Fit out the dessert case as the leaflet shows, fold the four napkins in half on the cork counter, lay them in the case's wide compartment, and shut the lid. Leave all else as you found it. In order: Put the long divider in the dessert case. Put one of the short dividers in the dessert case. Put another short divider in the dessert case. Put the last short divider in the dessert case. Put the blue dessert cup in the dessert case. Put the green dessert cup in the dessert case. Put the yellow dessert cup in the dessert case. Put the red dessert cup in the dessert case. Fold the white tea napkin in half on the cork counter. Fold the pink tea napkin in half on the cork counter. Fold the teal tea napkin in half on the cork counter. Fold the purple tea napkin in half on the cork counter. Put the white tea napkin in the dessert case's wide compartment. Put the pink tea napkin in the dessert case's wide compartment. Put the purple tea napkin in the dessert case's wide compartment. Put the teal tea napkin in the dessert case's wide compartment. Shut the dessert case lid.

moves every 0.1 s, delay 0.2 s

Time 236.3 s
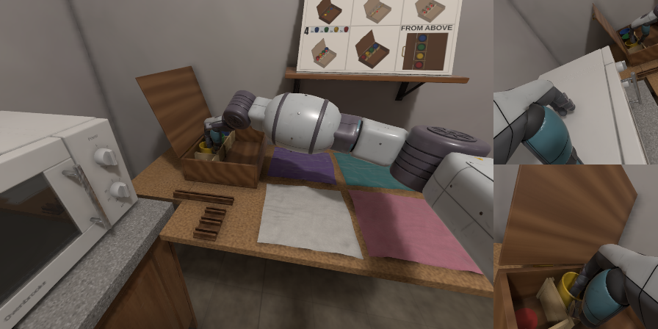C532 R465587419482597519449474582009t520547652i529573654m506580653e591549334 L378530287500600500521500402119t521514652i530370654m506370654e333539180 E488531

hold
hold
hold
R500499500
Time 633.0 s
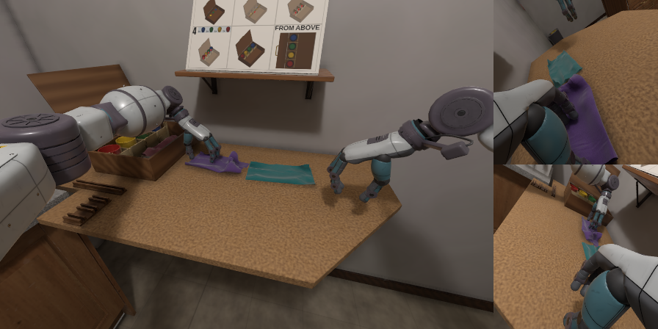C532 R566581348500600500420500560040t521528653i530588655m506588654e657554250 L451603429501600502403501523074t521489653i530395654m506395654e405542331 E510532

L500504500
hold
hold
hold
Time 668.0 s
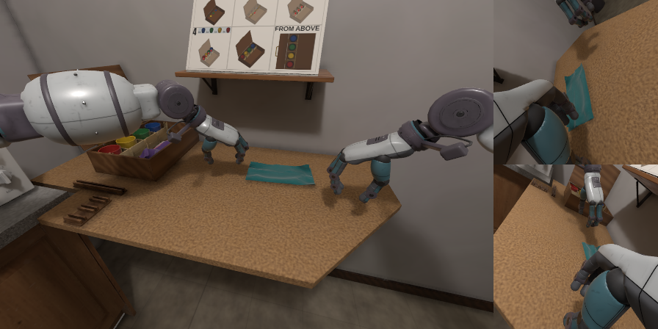C532 R566582348500600500420500560040t521528653i530588655m506588654e657554250 L482584392495593537401500487073t522489653i530396655m506395654e365529307 E510532

L525509512502508500500e522503517
L525509512502507500500e520505515
L525508512501507499500e522507516
L524510512501507500500
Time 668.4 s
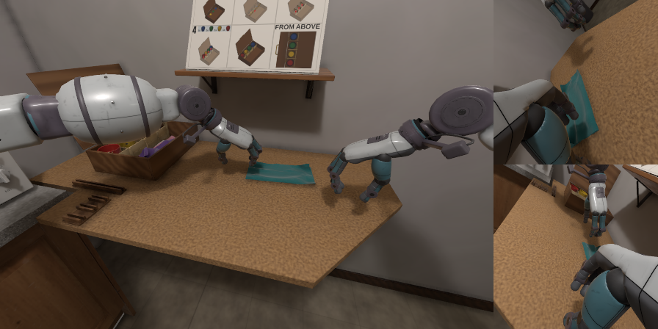C532 R566581348500600500420500560040t521528653i530588655m506588654e657554250 L492587397499592539400500498073t522489653i530396655m506395654e373530313 E510532

L524511513501507500500
L524509513502506500500
L522509512501506500500
L518509511499505500500
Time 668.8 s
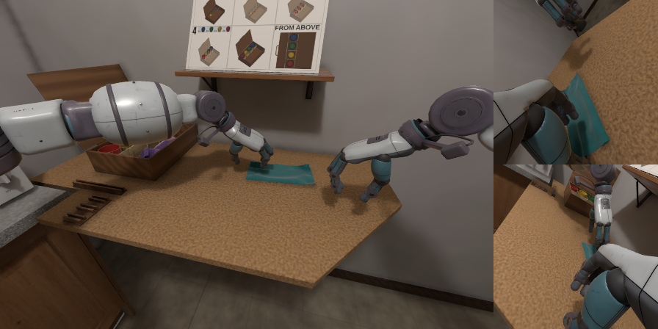C532 R566581348500600500420500560040t521528653i530588655m506588654e657554250 L501591401503591540400500507073t522489653i530396655m506395654e383534320 E510532

L514509511497503500500
L510510510495501500500e518505509
L506510509493501501500e519503509
L504507507491500501500
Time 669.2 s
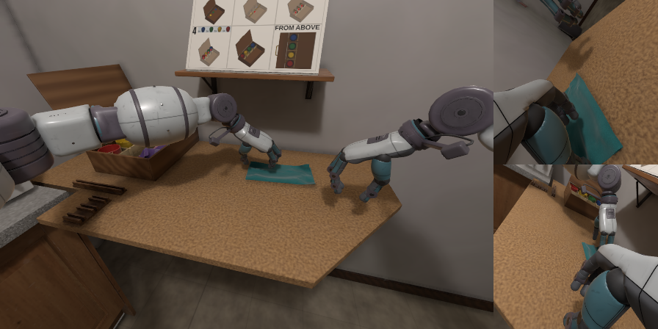C532 R566581348500600500420500560040t521528653i530588655m506588654e657554250 L510595406505592538401500514073t522489653i530396655m506395654e391538325 E510532

L503505506490500502500
L501504504488500502500
L501502503487500502500
L501502503487500502500
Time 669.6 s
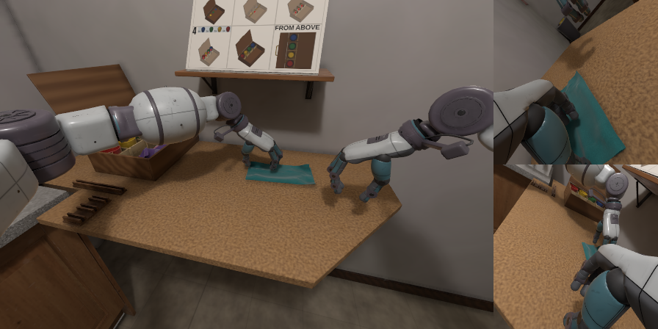C532 R566581348500600500420500560040t521528653i530588655m506588654e657554250 L511598409503597525401500515073t522489653i530396655m506395654e399540328 E510532

L501502503488500502500
L501501502490500502500
L500500502493500501500
L500500501496500501500
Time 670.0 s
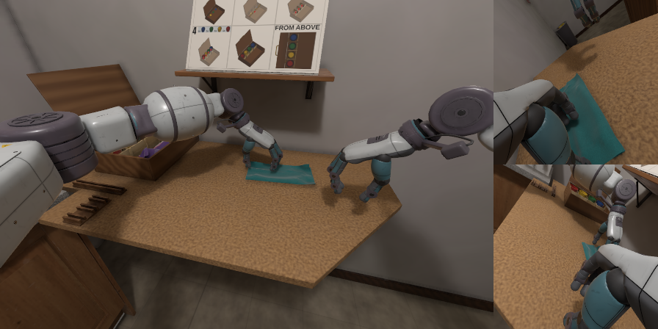C532 R566581348500600500420500560040t521528653i530588655m506588654e657554250 L511599409501600508401500515073t522489653i530396655m506395654e408542332 E510532

Le502496500
hold
L500500500
hold
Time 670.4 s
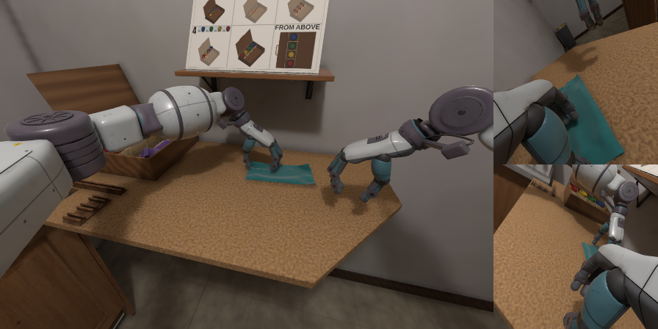C532 R566581348500600500420500560040t521528653i530588655m506588654e657553250 L511599409500600502401500515073t522489653i530396655m506395654e412541333 E510532

L500503500
L499506501
L499507501
L500505501
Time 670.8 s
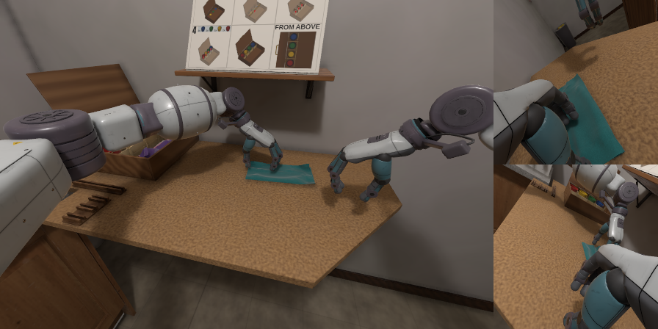C532 R566581348500600500420500560040t521528653i530588655m506588654e657554250 L511600409500600503401500515073t522489653i530396655m506395654e412541333 E510532

L500503500
L500501500500499500500
hold
hold
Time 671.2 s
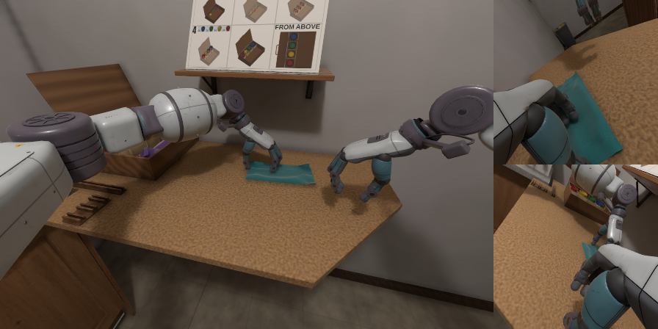C532 R566581348500600500420500560040t521528653i530588655m506588654e657554250 L511602409500600503401500515073t522489653i530396655m506395654e412542333 E510532

L500501500
L500502500
L500503500
L500503500
L500504500
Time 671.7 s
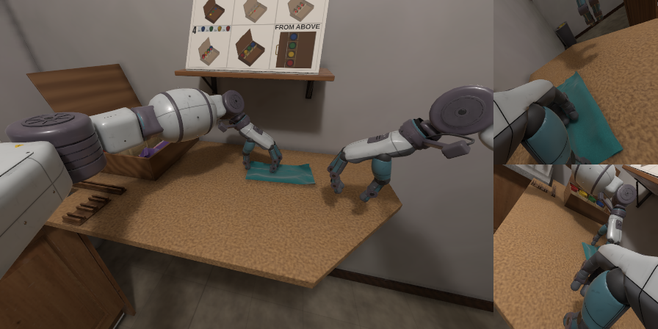C532 R566581348500600500420500560040t521528653i530588655m506588654e657554250 L511602409500600503401500514073t522489653i530396655m506395654e412542333 E510532

L500504500
L500504500
hold
hold
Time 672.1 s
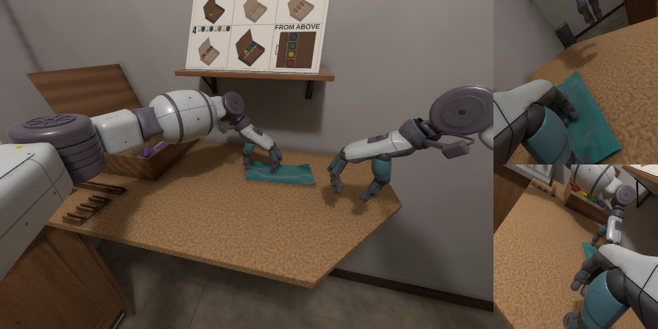C532 R566581348500600500420500560040t521528653i530588655m506588654e657554250 L511603409500600503401500514073t521489653i530396655m506396654e412543333 E510532

Lt500499500
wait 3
L500504500499500500500
hold
L500504501m500500501
L499504501499501500500
hold
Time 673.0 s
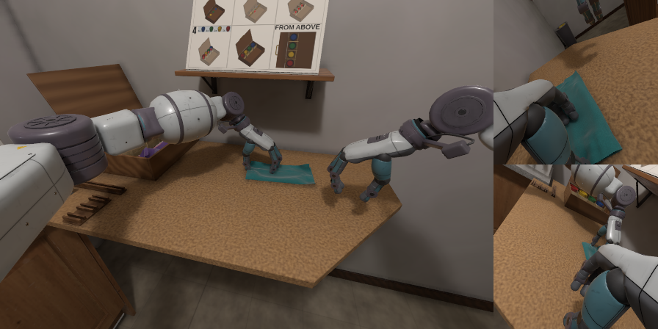C532 R566581348500600500420500560040t521528653i530588655m506588654e657554250 L511603409500600502401500514073t521489653i530396655m506396654e412543333 E510532

L500504500t500499500
Lt500499500
hold
hold
L500503500t500496500i500503500m500504500
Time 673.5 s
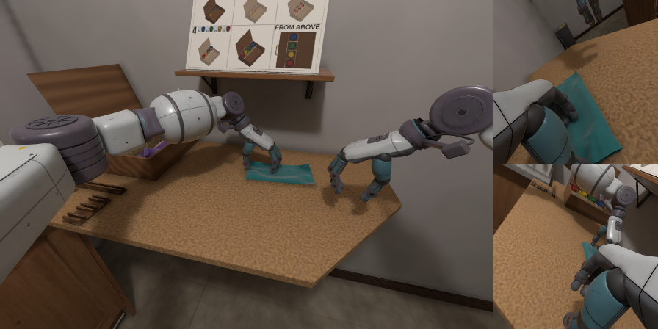C532 R566581348500600500420500560040t521528653i530588655m506588654e657554250 L511603410501600501401500514072t522489653i530396655m506396655e412544333 E510532

L502503500t500495500i500505500m500505500
L503503500m500505500
L504503499t500495500i500505500m500505500
L504503499500500499500i500505500m500505500
L504503500t500495500i500505500m500505500
L504503500i500505500m500505500
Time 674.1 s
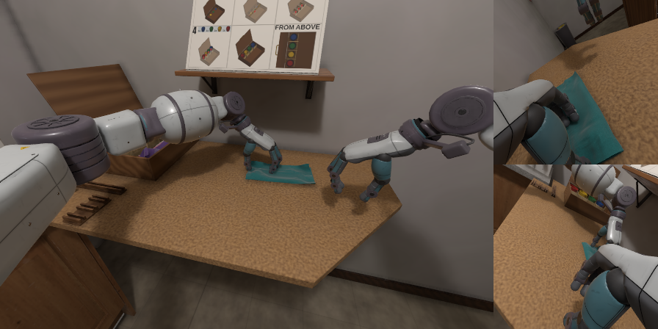C532 R566581348500600500420500560040t521528653i530588655m506588654e657554250 L512603409500600501401500514065t521487653i530402655m506401655e413544333 E510532

L505503500i500505500m500505500
L506503499i500505500m500505500
L505503499t500494500i500505500m500505500
L505503499i500505500m500505500
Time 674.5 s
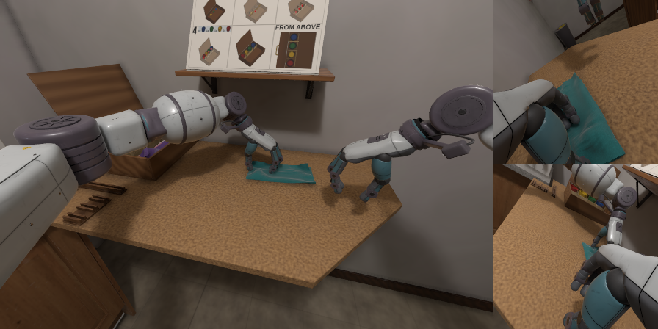C532 R566580348500600500420500560040t521528653i530588655m506588654e658554250 L513603409501600502401500514060t521488653i530408655m506407655e414544333 E510532

L505503500t500493500i500505500m500505500
L505503500i500505500m500505500
L504503500t500493500i500505500m500505500
L504503500t500492500i500505500m500505500
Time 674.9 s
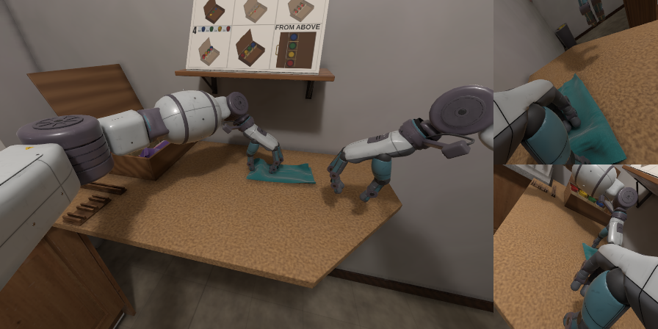C532 R566580348500600500420500560040t521528653i530588655m506588654e658554250 L515603409501600501401501514053t521487653i530414655m506413654e415544334 E510532

L504503500i500505500m500505500
L505503500t500492500i500505500m500505500
L505503499t501491500i500506500m500505500
L505503499t501491500i500506500m500505500
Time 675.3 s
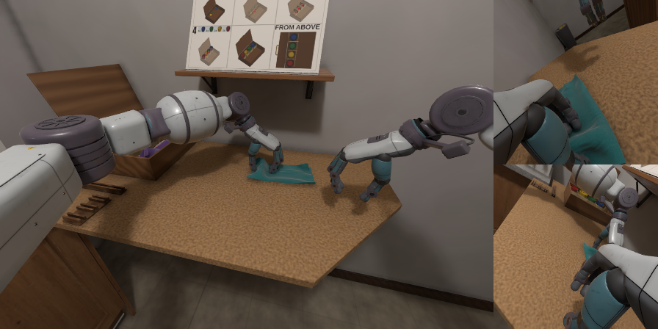C532 R566580348500600500420500560040t521528653i530588655m506588654e658554250 L516603409501600501401501514045t521485654i530419655m506420655e416544334 E510532

L505503500t501490500i500506500m500505500
L505503500t501490500i500507500m500505500
L505503500t500489500i500507500m500505500
L505503499t500489499i500507499m500505500
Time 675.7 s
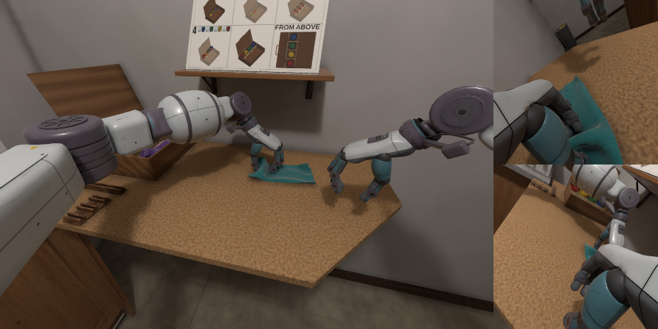C532 R566580348500600500420500560040t521528653i530588655m506588654e658554250 L518603409501600501401501514035t521481654i530425655m506426655e416544334 E510532

L505503499t500488499i500508499m500505500
L505503499t500487499i500507499m500506500
L505503500i500505500m500506500
L505503500t501488499i500505499m500506499
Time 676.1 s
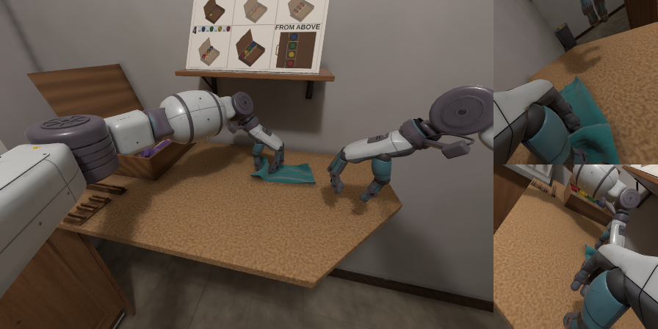C532 R566580348500600500420500560040t521528653i530588655m506588654e658554250 L519603408501600502401500514021t521475654i530434655m506432655e417544334 E510532

L506503499t501488499m500505499
L505503499t501488499m500503500
L504503499t501488499
L503503500t501488499
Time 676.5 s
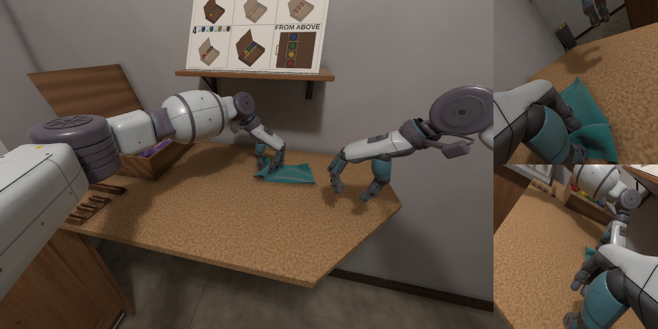C532 R566580348500600500420500560040t521528653i530588655m506588654e658554250 L520603408500600502401500514010t521469654i530440654m506438654e418544335 E510532

Lt500488499
Lt500488499
Lt500487499
L502503500t500486498
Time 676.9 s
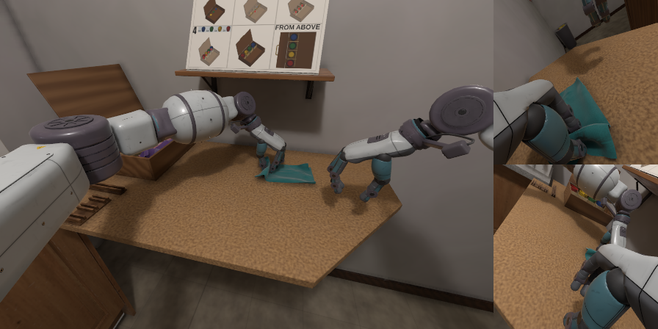C532 R566580348500600500420500560040t521528653i530588655m506588654e658554250 L521602408501600502401500514002t521462655i530440654m506440655e419544335 E510532

Lt500489498i500499501
Lt501485496i500504499m500502499
Lt502480494i499508497m500504498
Lt502477493i499511496m501505497
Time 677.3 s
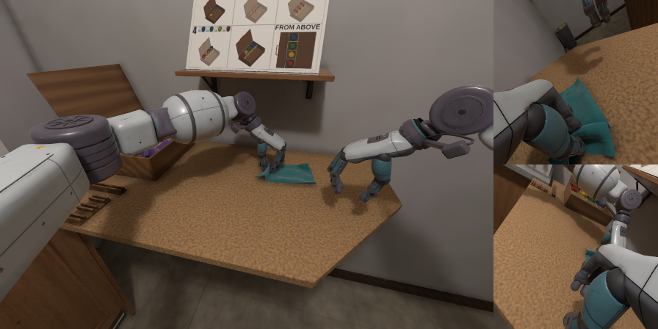C532 R566580348500600500420500560040t521528653i530588655m506588654e658554250 L521602408501600502401500514000t521459655i530437655m506439655e419544335 E510532

hold
hold
hold
hold
hold
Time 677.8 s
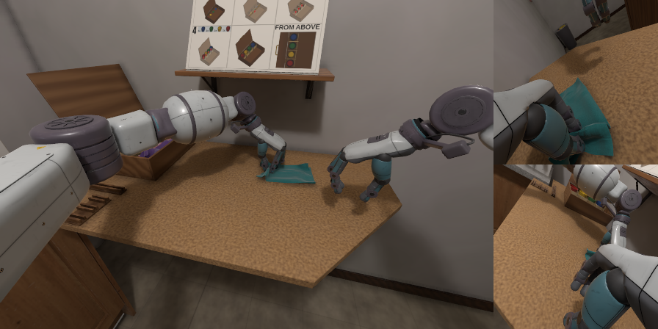C532 R566580348500600500420500560040t521528653i530588655m506588654e658554250 L521602408501600502401501514000t520457655i530438655m506440654e419544335 E510532

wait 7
L500500500
hold
L501499499502500500500
L501497498505500499500
L500494497509500499500
L499492497512499498500
L500489495514499498500
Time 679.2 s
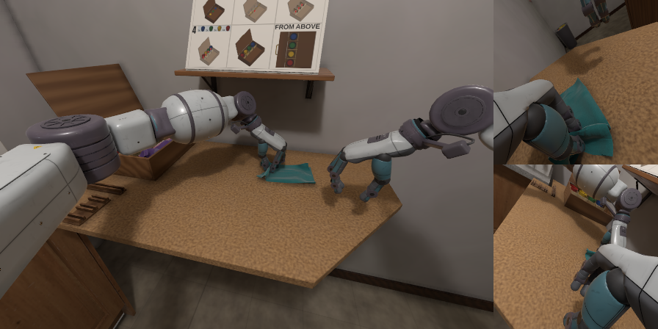C532 R566581348500600500420500560040t521528653i530588655m506588654e657553250 L521602408501600504401501514000t520456655i530438655m506440654e417544334 E510532

L500488494515500498500e473489491
L501487493516500498500e476486492
L501485492516500497500
L501484491514500497500
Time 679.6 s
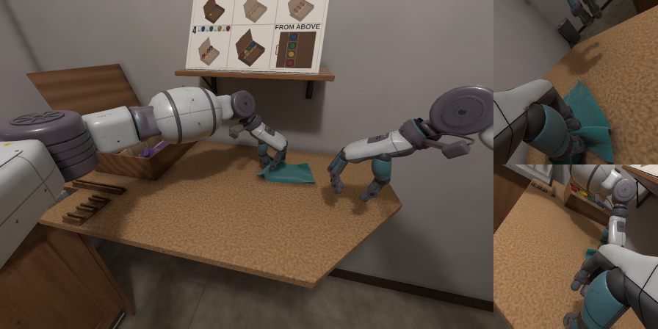C532 R566581348500600500420500560040t521528653i530588655m506588654e657554250 L522598407503597523401500514000t520456655i530438655m506440654e407541331 E510532

L501483490511500498500
L501481490507499499500
L501480489504499499500e489485494
L501477488503499499500
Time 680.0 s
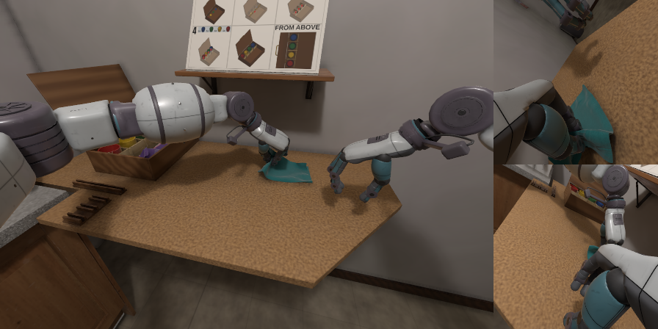C532 R566581348500600500420500560040t521528653i530588655m506588654e658554250 L522591404506590542401500514000t521456655i530438655m506440654e399536328 E510532

L500477487502499500500
L500477487502499500500
L500478487501499500500
L499477487500498500500e495483495
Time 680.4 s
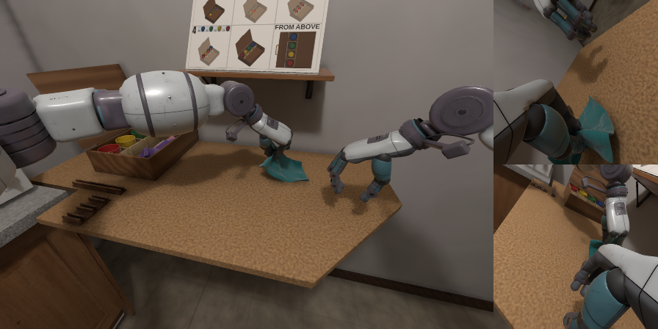C532 R566581348500600500420500560040t521528653i530588655m506588654e657554250 L522582400506588547401501512000t521456655i530438655m506440654e395530326 E510532

L496477487499496500500
L492476486498493500500
L489477486496491500500
L487477485495491500500
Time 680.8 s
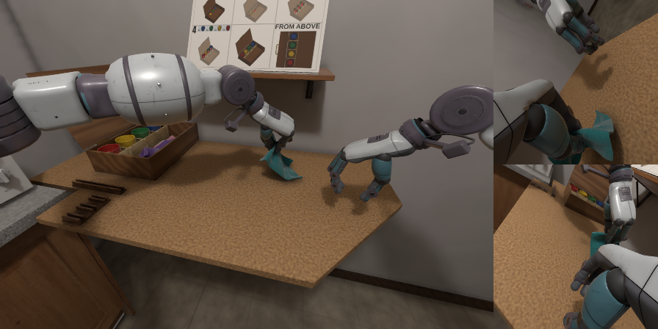C532 R566580348500600500420500560040t521528653i530588655m506588654e657553250 L522572394505588548400501509000t521456655i530438655m506440654e392523324 E510532

L488479486495491500500
L492487491497494500500
L497495497
hold
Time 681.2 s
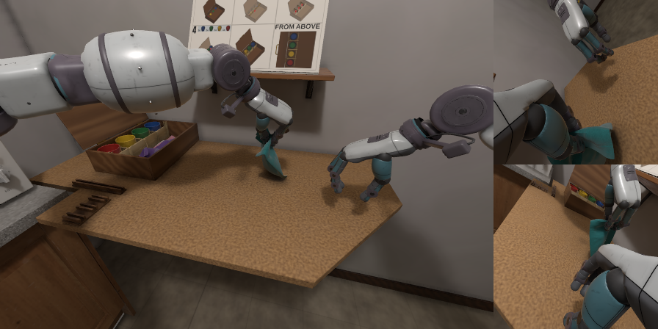C532 R566580348500600500420500560040t521528653i530588655m506588654e657553250 L518564389500590544400501498000t520456655i530438655m506440654e388517320 E510532

hold
hold
hold
hold
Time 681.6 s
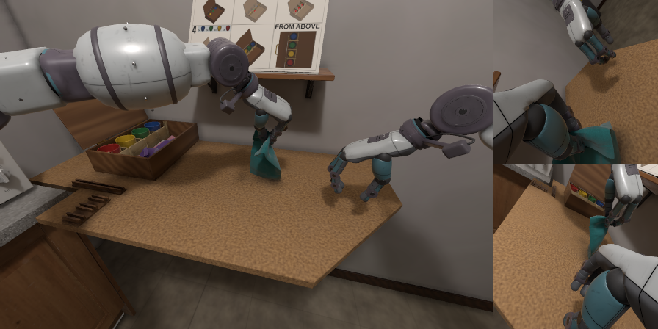C532 R566580348500600500420500560040t521528653i530588655m506588654e657553250 L516562387499591542400501494000t520456655i530438655m506440654e388516320 E510532

hold
hold
hold
hold
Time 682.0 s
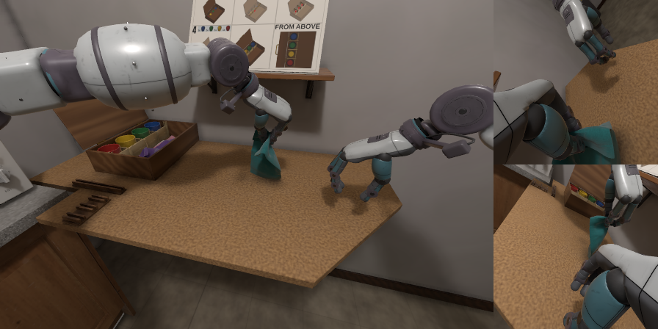C532 R566580348500600500420500560040t521528653i530588655m506588654e657553250 L516562387499591542400501494000t520456655i530438655m506440654e388516320 E510532

hold
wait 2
L494490493499495501500e496489495
L488480487498491501500e492480490
L483474485497489500500
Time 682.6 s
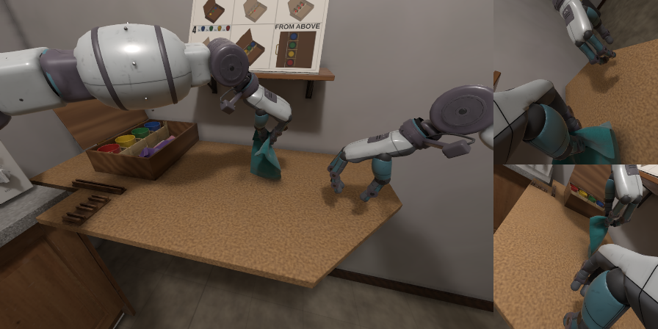C532 R566580348500600500420500560040t521528653i530588655m506588654e657553250 L516562387498591542400501494000t520456655i530438655m506439654e388516320 E510532

L479478487495490499500
L474482493495489498500
L469485497495489498500
L466487500495489498500e479496484
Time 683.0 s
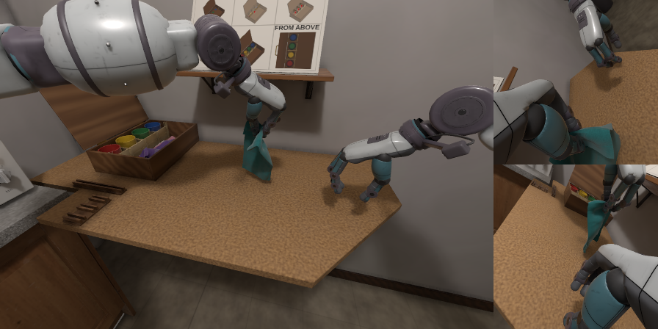C532 R566581348500600500420500560040t521528653i530588655m506588654e657554250 L508553382493593537402501479000t520456655i530438655m506440654e383510316 E510532

L465486500495489498500e477496482
L464486499496488498500e478497482
L464486499496488497500e477501482
L464487500496489497500e479500482
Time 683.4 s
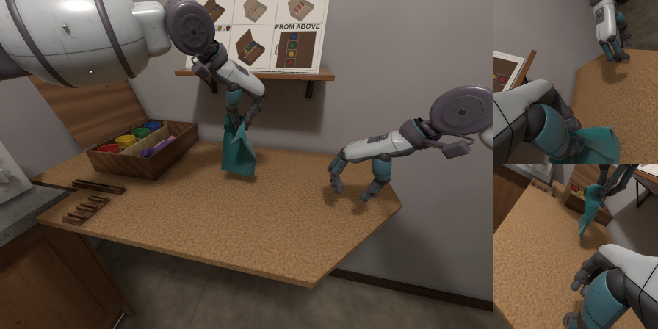C532 R566580348500600500420500560040t521528653i530588655m506588654e657553250 L494547381491595529407502464000t520456655i530438655m506440654e375509309 E510532

L464487501495489497500e481500483
L464487500495489498500e482500483
L464487500496488498500e482501483
L465489502496488497500e483503484
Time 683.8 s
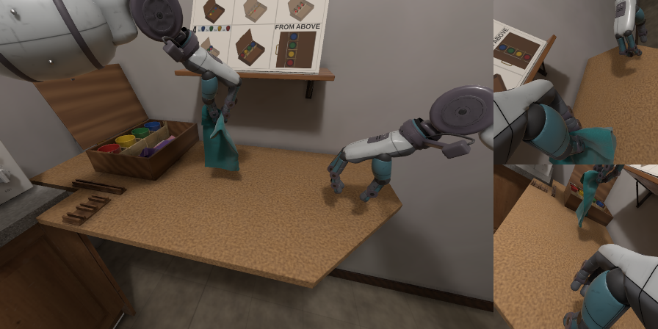C532 R566580348500600500420500560040t521528653i530588655m506588654e657554250 L481543380491597523413504451000t520456655i530438655m506440654e366509301 E510532

L465490505497489497500e484502484
L464492509498489497500
L464493511499489497500
L464494513499490496500
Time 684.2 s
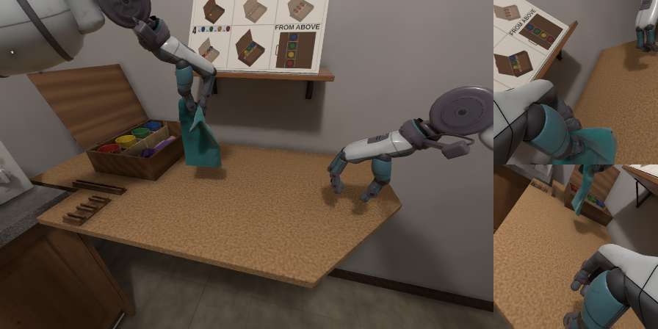C532 R566581348500600500420500560040t521528653i530588655m506588654e657554250 L465538381492598516424505436000t520456655i530438655m506440654e358510294 E510532

L464494513499490496500e487515490
L464494512499489497500
L464494513500489497500
L464493513500489497500
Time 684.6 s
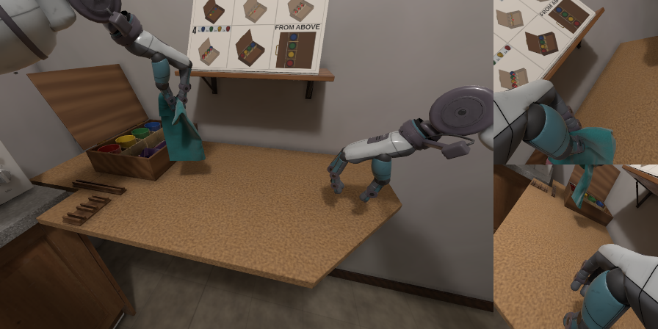C532 R566581348500600500420500560040t521528653i530588655m506588654e657554250 L450535386496599513434508425000t520456655i530438655m506440654e352514289 E510532

L465494512500490497500
L467494514500490497500
L469496517500490497500
L472498522501491497500e498500497
